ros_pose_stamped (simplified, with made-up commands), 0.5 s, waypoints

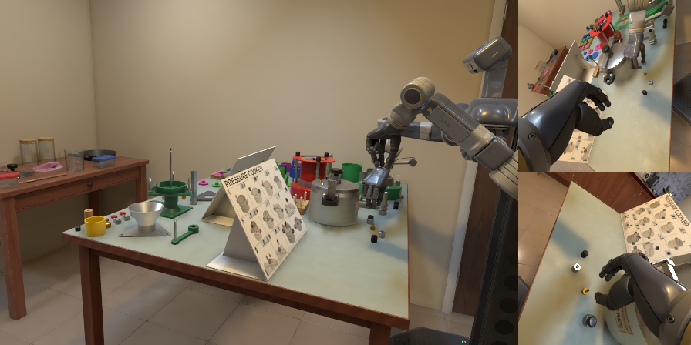R 368 67 105, 0 0 -100, 42 91 0, 31, tips 15 24 124, 23 69 126, 6 70 126, -10 40 66, -21 39 60. L 359 351 312, 0 0 -100, -62 79 0, 21, tips 15 -29 124, 24 -65 125, 6 -65 126, -10 -40 66, -22 -39 60. Base. Camera 369 1457 493, 32 -92 -21, -94 -33 4
right_pose: {position: {x: 0.3681, y: 0.0673, z: 0.1050}, orientation: {x: 0.217, y: 0.976, z: 0.000, w: 0.001}}
right_gripper: {position: 0.0312}
right_thumb: {thumb_x: 0.0149, thumb_y: 0.0235, thumb_z: 0.1244}
right_index: {index_x: 0.0234, index_y: 0.0695, index_z: 0.1256}
right_middle: {middle_x: 0.0062, middle_y: 0.0700, middle_z: 0.1257}
right_ring: {ring_x: -0.0097, ring_y: 0.0405, ring_z: 0.0661}
right_little: {little_x: -0.0210, little_y: 0.0389, little_z: 0.0597}
left_pose: {position: {x: 0.3587, y: 0.3515, z: 0.3121}, orientation: {x: -0.327, y: 0.945, z: 0.002, w: 0.003}}
left_gripper: {position: 0.0207}
left_thumb: {thumb_x: 0.0148, thumb_y: -0.0291, thumb_z: 0.1242}
left_index: {index_x: 0.0240, index_y: -0.0648, index_z: 0.1254}
left_middle: {middle_x: 0.0058, middle_y: -0.0648, middle_z: 0.1255}
left_ring: {ring_x: -0.0098, ring_y: -0.0398, ring_z: 0.0658}
left_little: {little_x: -0.0215, little_y: -0.0386, little_z: 0.0597}
base: {forward: 0.0000, left: 0.0000, turn_left: 0.000}

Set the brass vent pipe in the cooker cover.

right_pose: {position: {x: 0.3691, y: 0.0674, z: 0.0511}, orientation: {x: 0.104, y: 0.995, z: 0.003, w: 0.001}}
right_gripper: {position: 0.0313}
right_thumb: {thumb_x: 0.0148, thumb_y: 0.0233, thumb_z: 0.1244}
right_index: {index_x: 0.0234, index_y: 0.0694, index_z: 0.1257}
right_middle: {middle_x: 0.0061, middle_y: 0.0700, middle_z: 0.1257}
right_ring: {ring_x: -0.0106, ring_y: 0.0405, ring_z: 0.0657}
right_little: {little_x: -0.0206, little_y: 0.0390, little_z: 0.0597}
left_pose: {position: {x: 0.3586, y: 0.3515, z: 0.3121}, orientation: {x: -0.327, y: 0.945, z: 0.002, w: 0.003}}
left_gripper: {position: 0.0211}
left_thumb: {thumb_x: 0.0147, thumb_y: -0.0292, thumb_z: 0.1243}
left_middle: {middle_x: 0.0058, middle_y: -0.0647, middle_z: 0.1256}
left_ring: {ring_x: -0.0099, ring_y: -0.0403, ring_z: 0.0655}
left_little: {little_x: -0.0211, little_y: -0.0391, little_z: 0.0594}
